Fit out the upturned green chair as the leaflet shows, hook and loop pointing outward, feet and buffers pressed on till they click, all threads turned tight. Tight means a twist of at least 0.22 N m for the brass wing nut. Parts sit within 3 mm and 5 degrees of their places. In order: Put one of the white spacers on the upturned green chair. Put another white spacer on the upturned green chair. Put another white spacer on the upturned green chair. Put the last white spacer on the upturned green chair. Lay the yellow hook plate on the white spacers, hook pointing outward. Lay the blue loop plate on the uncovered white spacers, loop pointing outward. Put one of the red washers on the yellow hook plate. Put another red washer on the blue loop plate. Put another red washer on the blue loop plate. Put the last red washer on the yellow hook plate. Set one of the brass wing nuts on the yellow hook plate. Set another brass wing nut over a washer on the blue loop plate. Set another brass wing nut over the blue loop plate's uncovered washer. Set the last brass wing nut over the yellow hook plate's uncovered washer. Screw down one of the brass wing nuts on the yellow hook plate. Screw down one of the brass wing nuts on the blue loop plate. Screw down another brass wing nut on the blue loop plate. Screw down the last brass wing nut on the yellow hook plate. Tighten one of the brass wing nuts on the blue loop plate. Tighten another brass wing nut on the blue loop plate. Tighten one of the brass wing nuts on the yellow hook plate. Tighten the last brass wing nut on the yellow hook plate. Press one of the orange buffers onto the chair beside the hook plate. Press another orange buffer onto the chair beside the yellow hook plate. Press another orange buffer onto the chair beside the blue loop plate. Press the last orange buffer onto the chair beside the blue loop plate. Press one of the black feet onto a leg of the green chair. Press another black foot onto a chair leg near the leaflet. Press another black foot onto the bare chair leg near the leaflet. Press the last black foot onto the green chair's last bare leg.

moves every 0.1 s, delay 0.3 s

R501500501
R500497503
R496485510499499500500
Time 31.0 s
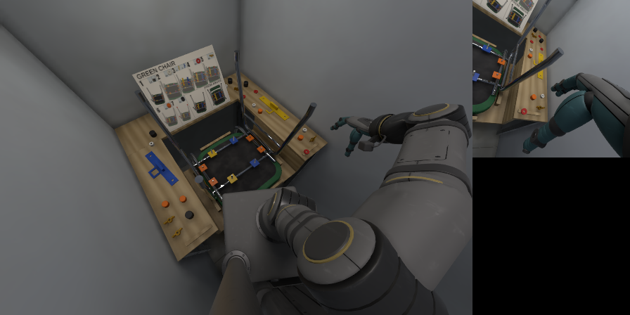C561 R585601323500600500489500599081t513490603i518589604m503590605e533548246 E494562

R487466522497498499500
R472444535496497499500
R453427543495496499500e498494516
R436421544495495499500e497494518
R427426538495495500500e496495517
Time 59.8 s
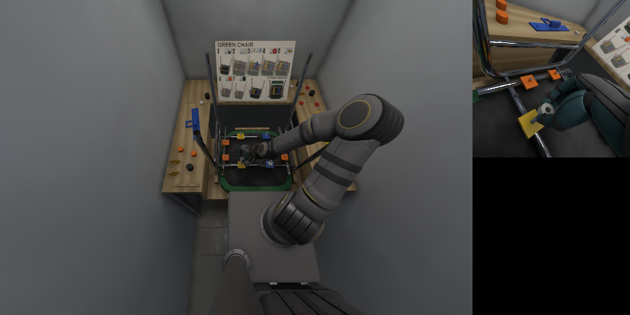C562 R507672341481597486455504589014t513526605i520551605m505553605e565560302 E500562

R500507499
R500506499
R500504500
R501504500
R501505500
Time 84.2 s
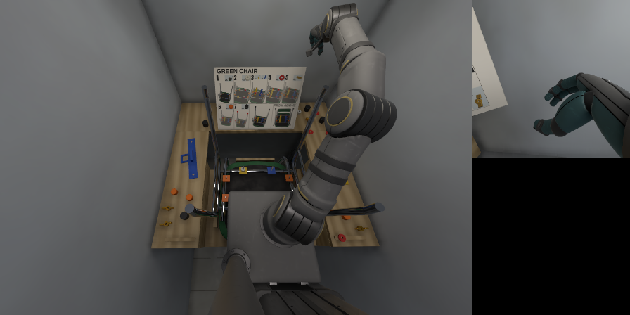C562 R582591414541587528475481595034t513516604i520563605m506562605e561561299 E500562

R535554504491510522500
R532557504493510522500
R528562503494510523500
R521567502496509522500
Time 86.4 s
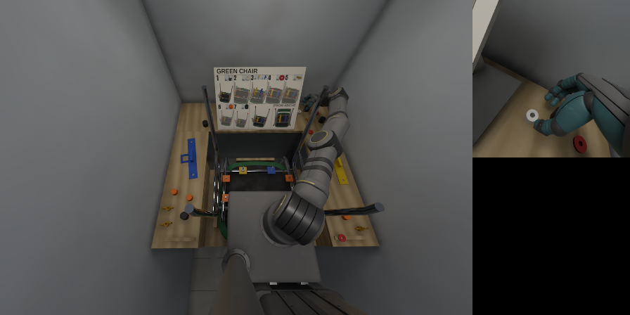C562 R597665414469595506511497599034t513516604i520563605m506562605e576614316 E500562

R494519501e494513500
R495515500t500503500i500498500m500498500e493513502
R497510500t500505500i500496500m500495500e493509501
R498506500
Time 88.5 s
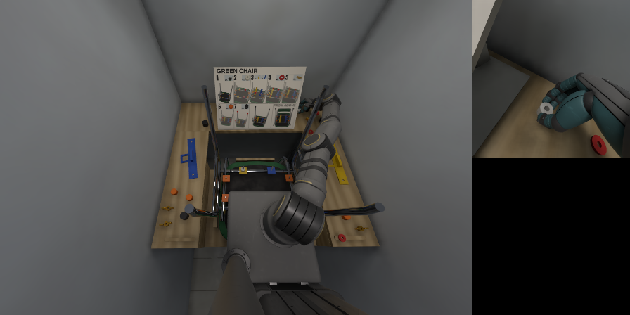C562 R593671420468595507511497599015t513526604i520554605m506553605e572617322 E500562

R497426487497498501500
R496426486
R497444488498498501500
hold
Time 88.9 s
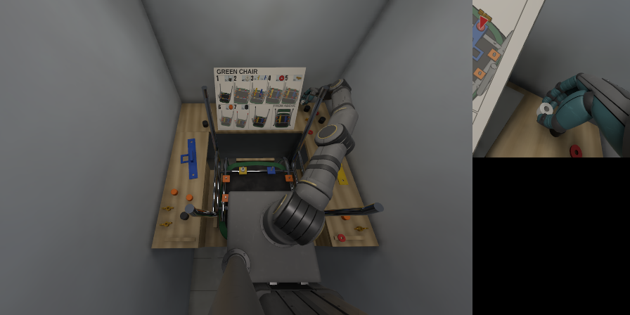C562 R593654414468594505510498600015t513525604i520553605m506553605e578602314 E500562

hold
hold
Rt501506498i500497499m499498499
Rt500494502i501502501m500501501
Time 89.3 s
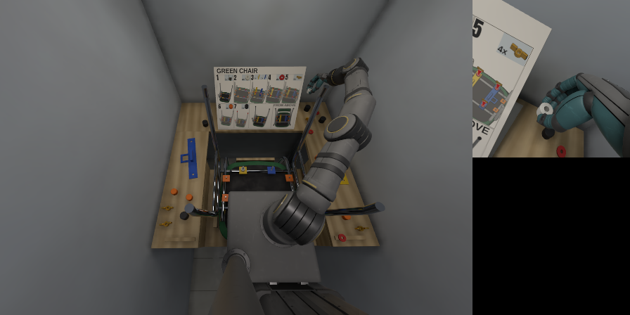C562 R592634411467594502508500600014t512526604i520554605m506552605e578590311 E500562

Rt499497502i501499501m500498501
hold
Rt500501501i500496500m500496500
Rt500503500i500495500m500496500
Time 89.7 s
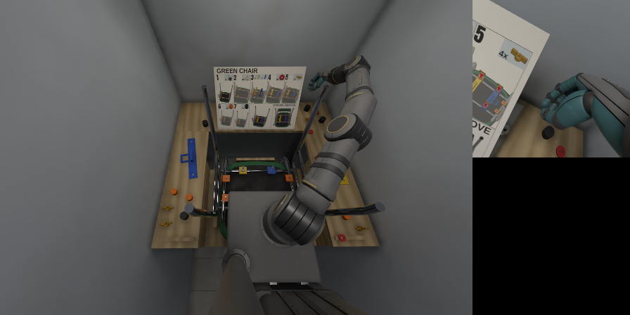C562 R592633410466594502507501600001t513534602i519548604m505548604e578590311 E500562

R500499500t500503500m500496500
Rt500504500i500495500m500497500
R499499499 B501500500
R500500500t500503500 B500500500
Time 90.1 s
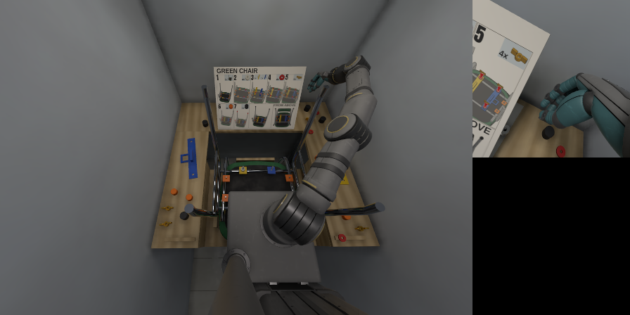C562 R592633410466594502507501600002t513532604i520546605m505545605e578590311 E500562

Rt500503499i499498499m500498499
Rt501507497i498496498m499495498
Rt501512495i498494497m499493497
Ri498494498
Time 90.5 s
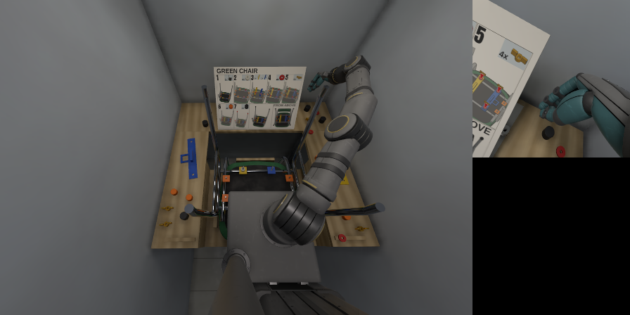C562 R591632415466594502508501600000t513534604i520542606m505543605e577589316 E500562

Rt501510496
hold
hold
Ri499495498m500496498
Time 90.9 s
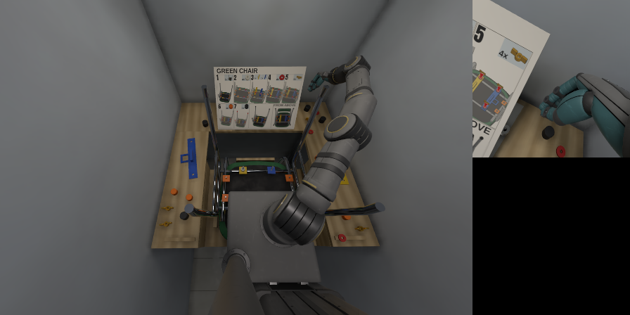C562 R592633410466594502507501600000t513536603i520541605m505541604e578590311 E500562

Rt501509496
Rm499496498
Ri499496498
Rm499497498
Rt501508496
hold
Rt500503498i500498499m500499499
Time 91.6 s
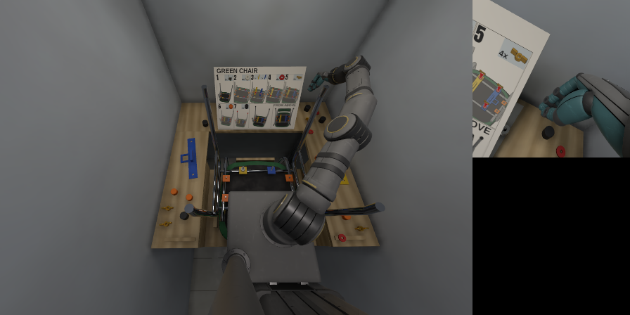C562 R592633410466594502507501600000t512537603i520541605m504540605e578590311 E500562

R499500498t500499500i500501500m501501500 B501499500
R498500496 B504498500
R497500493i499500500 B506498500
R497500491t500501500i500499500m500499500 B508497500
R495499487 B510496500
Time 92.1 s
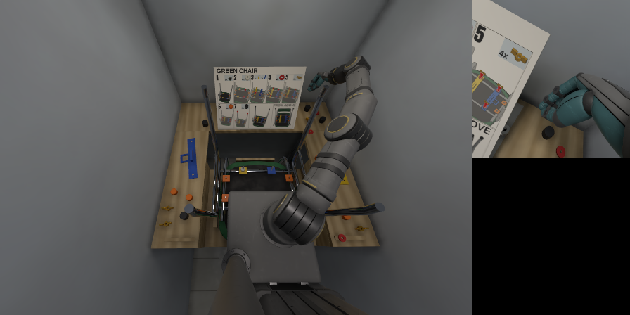C562 R592633410467594502507500600000t512535603i521542605m504542604e578590311 E500562

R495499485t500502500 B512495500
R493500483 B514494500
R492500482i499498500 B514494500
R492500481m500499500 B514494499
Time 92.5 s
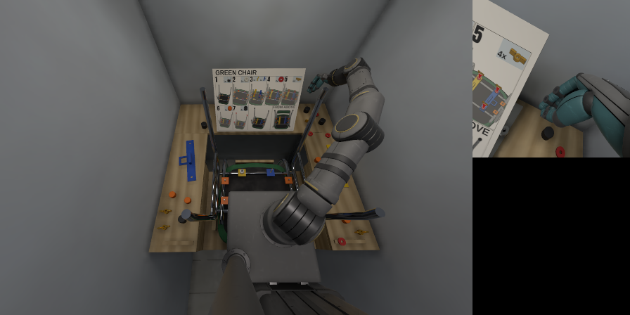C562 R587631414466594502508500600000t512535603i521542605m505542605e575583314 E500562

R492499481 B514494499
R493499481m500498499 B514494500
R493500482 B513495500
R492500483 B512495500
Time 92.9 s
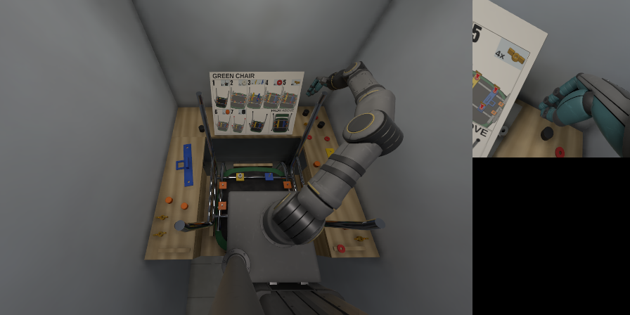C562 R593629404467594502508500600000t513535604i520542605m505542605e584574303 E500562

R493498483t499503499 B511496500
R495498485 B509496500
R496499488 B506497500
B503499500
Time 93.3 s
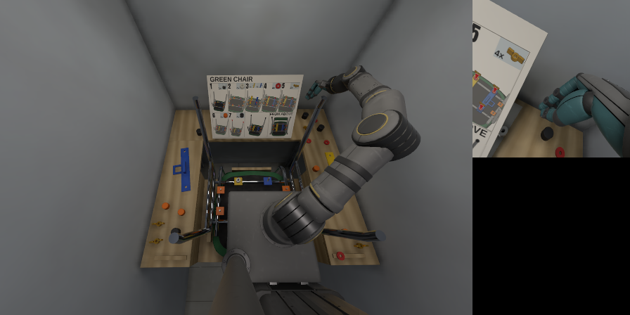C562 R583635399467594502509501600000t512535604i520542605m505541605e576574298 E500562

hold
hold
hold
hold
